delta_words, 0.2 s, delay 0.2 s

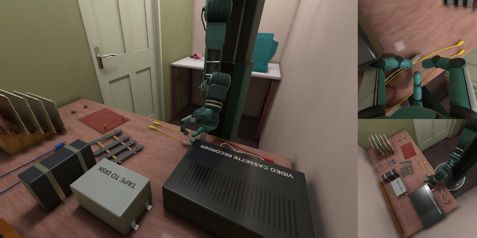R 47 399 514, -48 87 13, -19 -25 95, 23, tips 0 -20 137, 17 10 137, -18 10 137. Base. Camera 438, 0 52 85, 100 -1 0

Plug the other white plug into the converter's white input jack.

R left 4 down 8 away 1 ccw 1 tipright 1 close 4t500502499i498499498m502499498 B500500500
